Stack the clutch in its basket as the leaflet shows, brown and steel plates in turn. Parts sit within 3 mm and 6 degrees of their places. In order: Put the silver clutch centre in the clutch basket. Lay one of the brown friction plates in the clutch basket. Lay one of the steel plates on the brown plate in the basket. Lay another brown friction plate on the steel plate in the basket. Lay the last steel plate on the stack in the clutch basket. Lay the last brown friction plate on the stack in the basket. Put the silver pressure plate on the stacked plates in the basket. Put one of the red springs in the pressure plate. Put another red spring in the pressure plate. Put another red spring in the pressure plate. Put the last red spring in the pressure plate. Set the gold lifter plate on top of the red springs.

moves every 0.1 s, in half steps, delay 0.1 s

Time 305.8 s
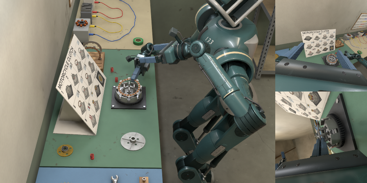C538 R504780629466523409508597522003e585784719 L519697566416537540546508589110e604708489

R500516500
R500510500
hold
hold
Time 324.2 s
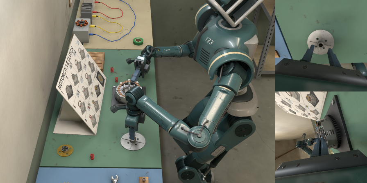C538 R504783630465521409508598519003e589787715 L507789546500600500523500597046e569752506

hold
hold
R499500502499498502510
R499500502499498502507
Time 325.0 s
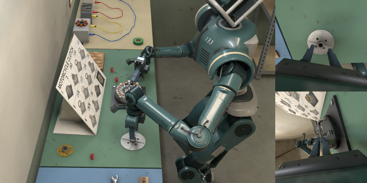C538 R504783630465520408508598519009e589787715 L507789546500600500523500597046e569752506

R505496515 L498526499
R508490524502500501500 L498536499499500502500
R507486531505498504500 L498536499499498502492
R503486531512494509500 L501526498
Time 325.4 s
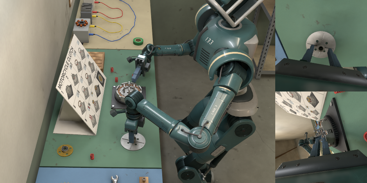C538 R505782635465521409506598520010e590785719 L507796546500600500523500597044e570754506

R496494526518492515523 L501514498500500500471
R488498519522490520500
R485502516526488521500 L500502500
R483504515526488521500
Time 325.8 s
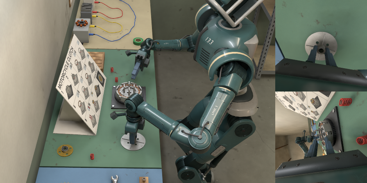C538 R504781639468530410494594534029e587782723 L507797546500600500523500597027e570754506

R482506512526490521500
R482506512526490521500
R482504512528488522500 L499494502
R482504512528488522500 L498484506500502500500
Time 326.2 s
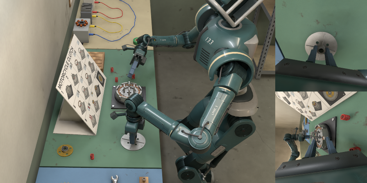C538 R500782642470544416473581552033e579777726 L507797546500600500523500597027e570754506

R480504512526488521500 L496470520502504501500
R480506512526488521500 L494458543502508501500e470486512
R480506514526490521500 L491452567502514501500e453472516
R479506515526490521500 L490452586502518501500e439462523
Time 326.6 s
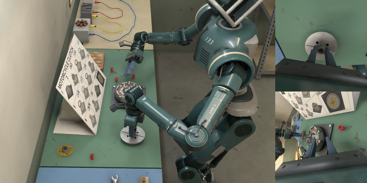C538 R496783645469554422458566563033e574774727 L506790553499600501527500596027e567753508

R482506514526488521500 L490456597502520501500e433456529
R480504512526488521500 L491458600502520501500e433462538
R480504514526488521500 L491458600504520501500e433462549
R480504514527488524500 L488460601504522501500e436458554
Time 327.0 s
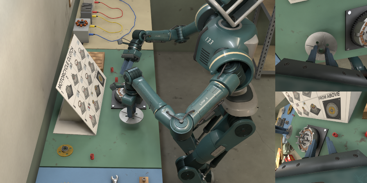C538 R491784647465564431443544569033e570771728 L504781574499600502542499591027e553744514

R480504514527488524500 L488464603504522501500e439462562
R480504514526490521500 L490468601502520501500e444472571
R477504515524490520500 L491476604500520500500e447466576
R480504514524490520500 L491486606500520500500e452472584
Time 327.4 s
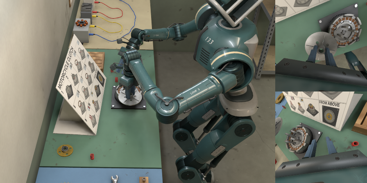C538 R487785650459570442432519571033e566768728 L501773596499600503556498583027e539736528

R483502511521492517500 L489494599498520499500e461484588
R489502506513494510500 L492504587496518500500e472494582
R495500502506496507500 L494508564497512501500e482498562
L498510538500506500500e491500533
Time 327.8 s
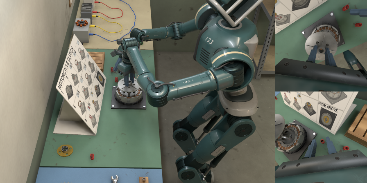C538 R484786652455573449427502568033e563766728 L500773616500600500567500574027e530732547

R500500500 L498508516500504500500e499504514
Le500502504
hold
hold
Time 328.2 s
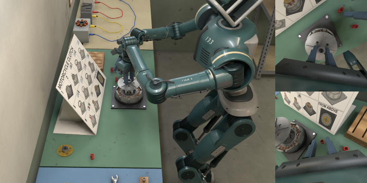C538 R484786652454573449426501568033e564766728 L499775620500600500568500573027e529732552

hold
L503500499
L503504499500498500500
L503508499
L503510499
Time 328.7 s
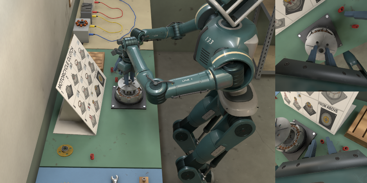C538 R484786652454573449426502568033e564766728 L499776620499600500568500574027e529733551

L502510501
L500510500
L500510500
L500510500
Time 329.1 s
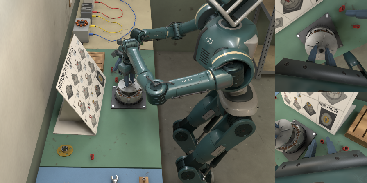C538 R484786652454573449426502568033e564766728 L500778620500600500568500574027e530734551

L500510500
L500510500
L500512500
L500514500
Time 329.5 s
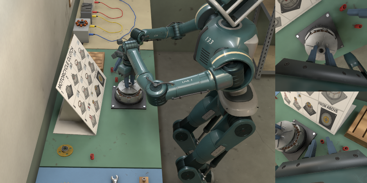C538 R484786652454573449426502568033e564766728 L500779620499600500568500574027e530735551

L500500500
hold
hold
hold
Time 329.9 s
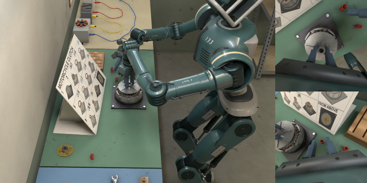C538 R484786652454573449426502568033e564766728 L500780620500600500568500574027e530735551

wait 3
L500502500
L498504499
L498508499
L500510500
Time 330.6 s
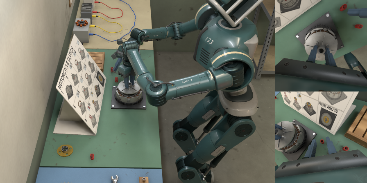C538 R484786652454573449426502568033e564766728 L499780620500600500568500574027e530735551

L502512501
L502510501
L500510500
L500510500
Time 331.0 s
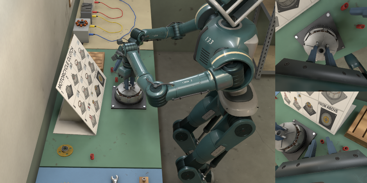C538 R484786652454573449426502568033e564766728 L500783620500600500568500574027e530736551

L500512500
L500510500499500502500
L500510500
L500510500
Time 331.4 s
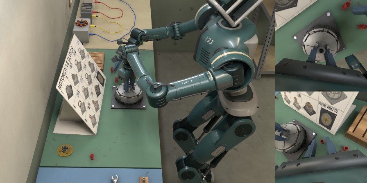C538 R484786652454573449426502568033e564766728 L499785620499600500568501574027e531737551

L500510500
hold
hold
L500502500500500500510
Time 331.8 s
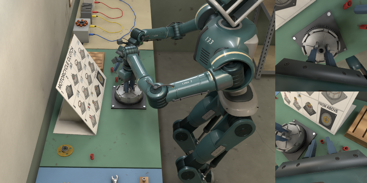C538 R484786652454573449426502568033e564766728 L499787620499600500568501574027e531738551

L500502500500500500508
hold
R499506497 L500494500
R496516494500502500500 L501480498
